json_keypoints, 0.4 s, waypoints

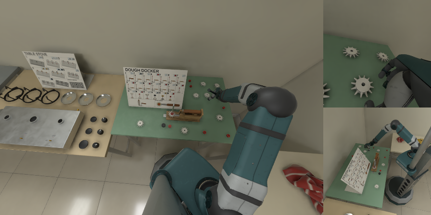R 609 341 31, -4 30 -95, 99 13 0, 37, tips 15 11 112, 15 82 114, 6 44 74. Base. Head 50 62. Camera -18 222 763, 30 36 -88, 76 -65 0
{"arm": {"points": [613.7, 305.5, 145.0, 580.9, 337.4, 30.5, 637.2, 344.9, 30.6], "thumb": [15.0, 11.2, 112.2], "index": [15.1, 82.2, 113.5], "middle": [6.1, 43.8, 74.0]}, "base": [0.0, 0.0, 0.000], "head": [0.865, 1.084]}

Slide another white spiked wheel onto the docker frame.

{"arm": {"points": [619.0, 332.2, 126.5, 585.1, 363.0, 12.0, 641.2, 372.2, 12.0], "thumb": [14.9, 11.2, 112.2], "index": [15.2, 82.7, 112.9], "middle": [6.1, 43.8, 73.6]}, "base": [0.1, 0.0, 0.000]}
